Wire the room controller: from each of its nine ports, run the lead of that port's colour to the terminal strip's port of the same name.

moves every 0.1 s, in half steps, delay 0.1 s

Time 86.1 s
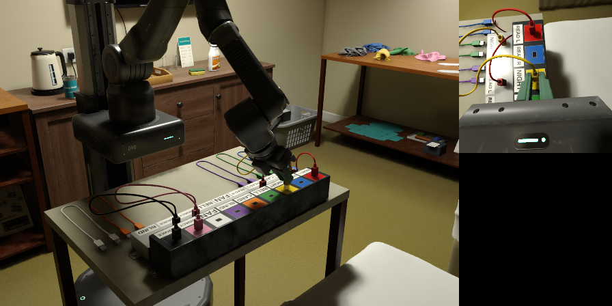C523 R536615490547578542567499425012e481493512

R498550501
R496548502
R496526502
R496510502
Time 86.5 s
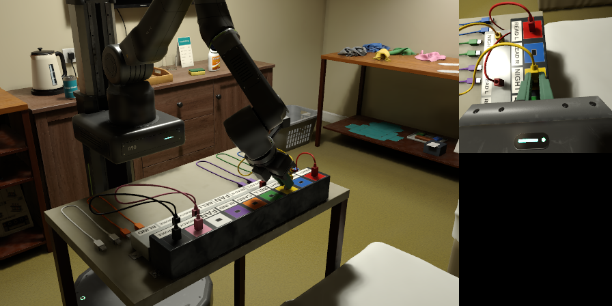C523 R536619491548577542567500425012e482495511

R496500502
R496496502
hold
hold
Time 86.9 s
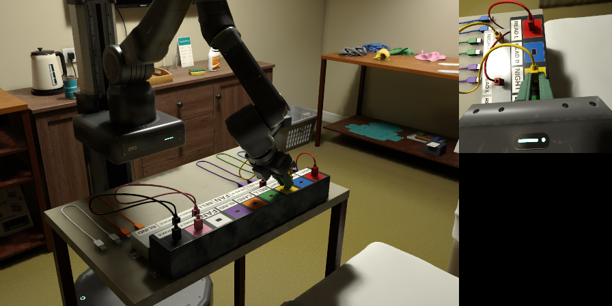C523 R536619490546579541566500425012e482494512

hold
hold
hold
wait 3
R501478502499500498500
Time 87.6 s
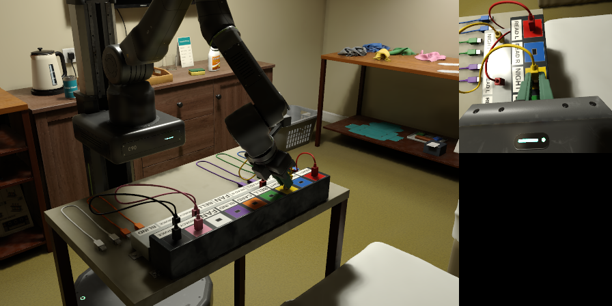C523 R536618491546579541566500425012e482494512

R501456502496500495500
R498430501486502486500
R496416502476504478500
R493422503462506472500
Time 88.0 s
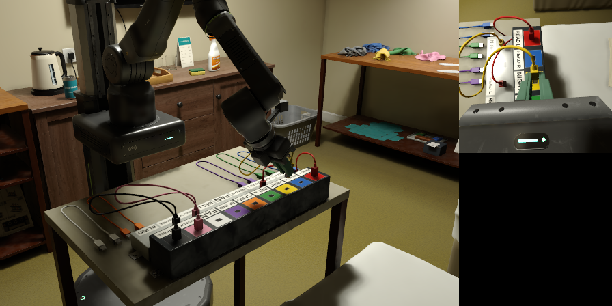C523 R536605491554578532565486425012e475483519

R484442504451510471500
R465470510447512481500
R442490516446516496500
R427500522447518513500
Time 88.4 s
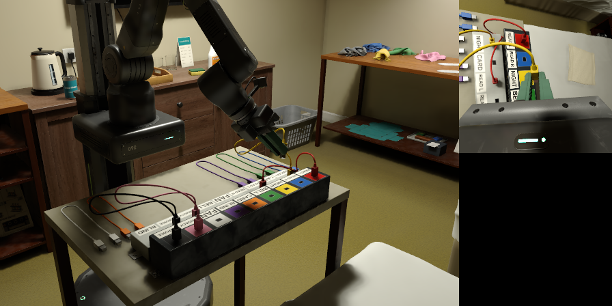C523 R529598492566575498554451432012e465470531

R419500523447518524500
R423500523451516529500
R430502520458514528500
R433500517459514532500
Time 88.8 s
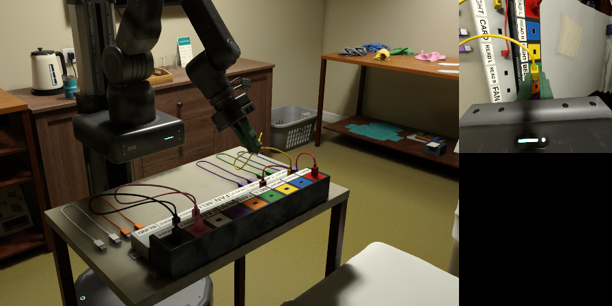C523 R513598497549579463558439445012e462463544

R424502521457516537500
R417502524459518543500
R415502525471520545500
R415518525490522548500
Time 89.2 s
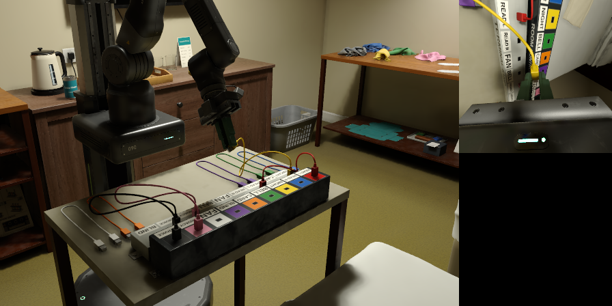C523 R496598502519576437569444454012e465462551

R419550523506524552500
R430580520520524552500
R450602514527524549500
R469612509526520541500
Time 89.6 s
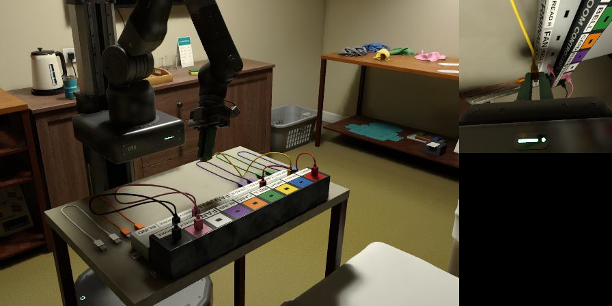C523 R481613506479581446575478437012e478472541

R485616506521514530500
R494604502515506520500
R498576501509502511500
R499546503506500504516
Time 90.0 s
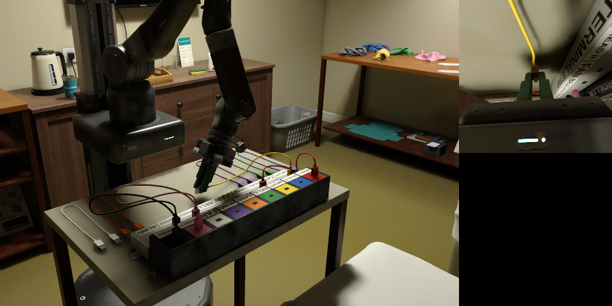C523 R480634507461582458572499431012e494492528

R499520503503500501500
hold
hold
hold
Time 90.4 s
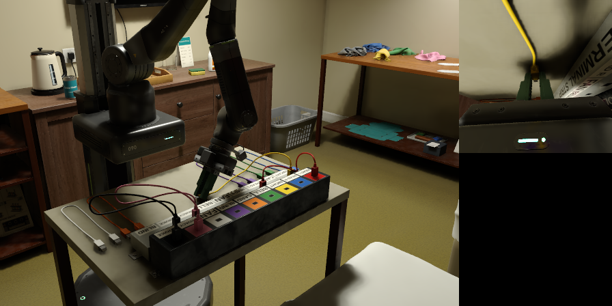C523 R480637507460582459572500431028e495495526

hold
R502492504
R509478511
R514462518
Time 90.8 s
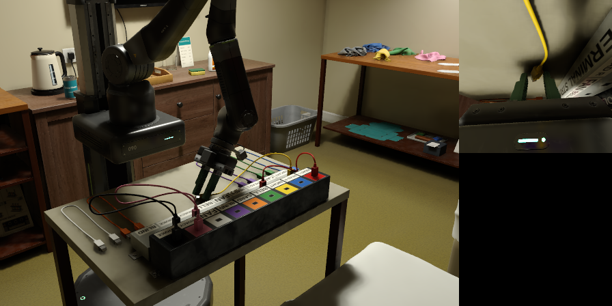C523 R481635508460582459572500431028e495493528

R517446521
R516440517
R509444511
R502456506
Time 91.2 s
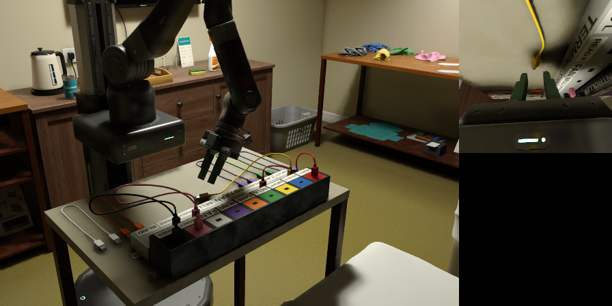C523 R484624511461582458572500431028e489483535

R499476503
hold
hold
hold
hold
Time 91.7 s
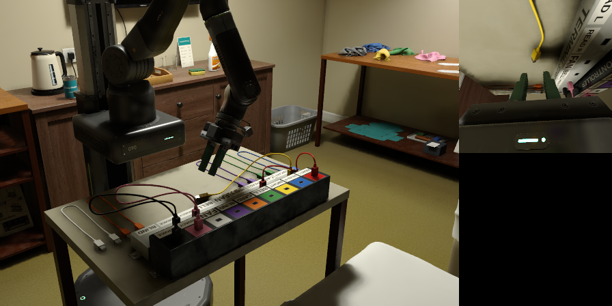C523 R484621512460582459572500431028e487481537

R497500499
hold
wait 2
R497504497504510509496
R493512494510520520500
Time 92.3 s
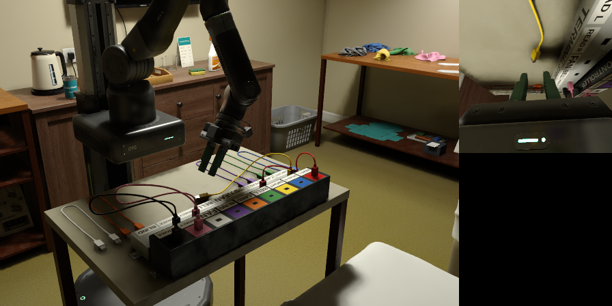C523 R484621511459582459572501430028e488482535

R492520490516530528500
R494522490518536532500
R494528492515534531500
R496534495512526523500
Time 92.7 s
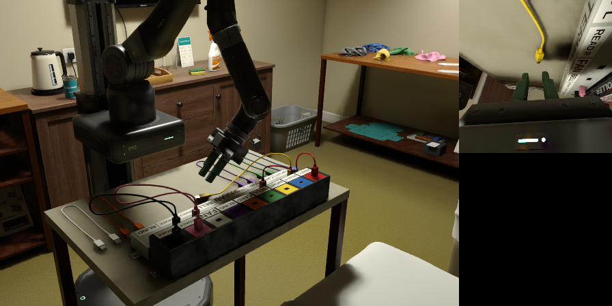C523 R483625509436574480552522417024e493494524

R495544498507514512500
R496552500
R498538501
R500516500500500500476
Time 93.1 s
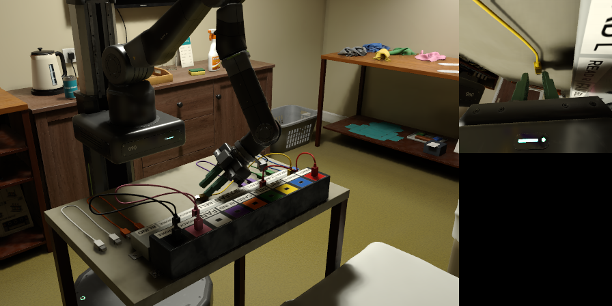C523 R482635509429569489542530414024e498505519

R498502501
hold
hold
hold
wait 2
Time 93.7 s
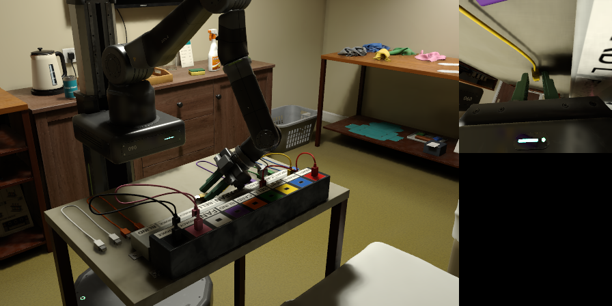C523 R483636509428569490542530414024e498505519

hold
hold
hold
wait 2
R498476501497498497500
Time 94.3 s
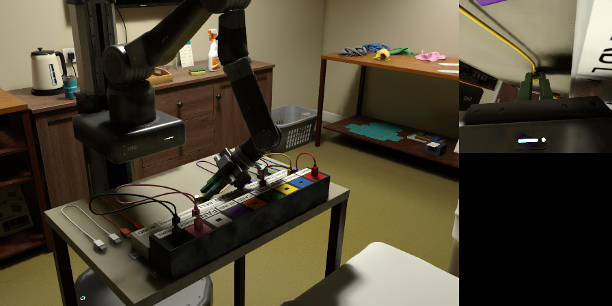C523 R483636509428569490542530414012e498505519

R500450500491496493500
R506422498476486484500
R515406494464476476500
R528404488456468468500
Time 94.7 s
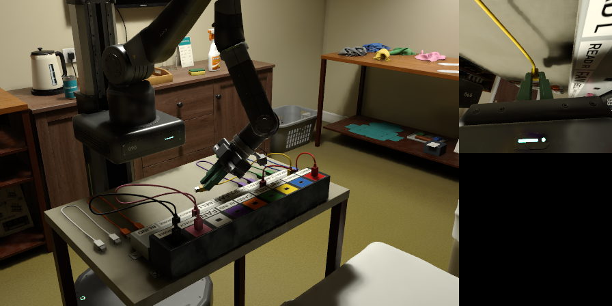C523 R484624508436573476550516415012e492489530

R541420483457466464500
R548452480462466462500
R552480478469466461500
R552496480478466457500
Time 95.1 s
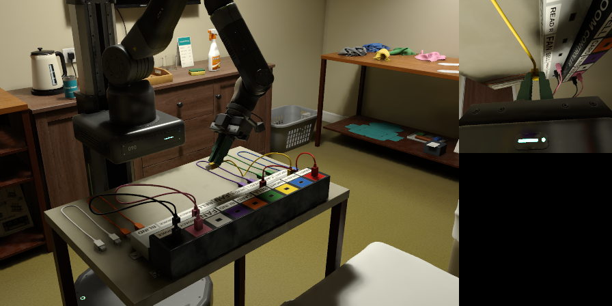C523 R492610504466574442568477430012e486476544

R552498480487468453500
R551498481502472447500
R551498481514476446500
R549498482528482447500
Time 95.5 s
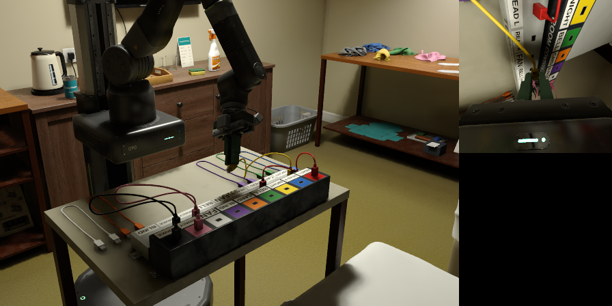C523 R504610500507576435567448447012e481472545

R550500484538486450500
R550500484546488455500
R550500484553488461500
R551496483554488462500
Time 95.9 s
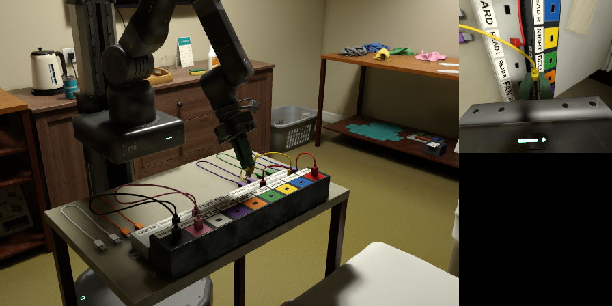C523 R515611497540583461554444437012e473471537

R551496483554488464500
R553496482554484469500
R551498483556482474500
R550498484558478484500
